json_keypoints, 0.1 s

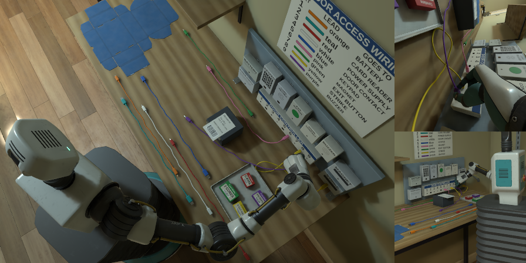R 577 -518 66, 64 -19 -75, 29 96 0, 1, tips 16 35 125, 16 58 126, 7 45 63, -10 43 56, -22 42 51. Base. Camera 125 -431 1216, 26 26 -93, 62 -79 -5
{"arm": {"points": [500.9, -495.3, 155.7, 574.0, -528.7, 65.9, 580.3, -508.3, 66.0], "thumb": [16.5, 34.9, 124.5], "index": [15.8, 57.8, 125.6], "middle": [6.7, 44.8, 62.5], "ring": [-10.1, 43.0, 55.8], "little": [-21.9, 42.0, 50.9]}, "base": [0.0, 0.0, 0.000]}

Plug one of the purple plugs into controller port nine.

{"arm": {"points": [504.3, -496.8, 155.4, 577.6, -529.7, 65.7, 583.5, -510.6, 65.7], "thumb": [17.0, 47.2, 120.8], "index": [17.8, 44.0, 120.7], "middle": [6.7, 44.9, 62.5], "ring": [-10.2, 43.3, 55.6], "little": [-21.6, 42.0, 50.9]}, "base": [-0.1, 0.0, 0.000]}
